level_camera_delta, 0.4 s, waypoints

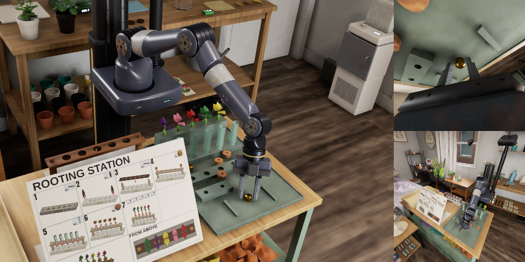R 245 992 1081, -2 93 -36, 100 0 -5, 34. Base. Camera 1019, 5 58 82, 100 -8 0

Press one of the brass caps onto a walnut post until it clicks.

R500500500500500500468
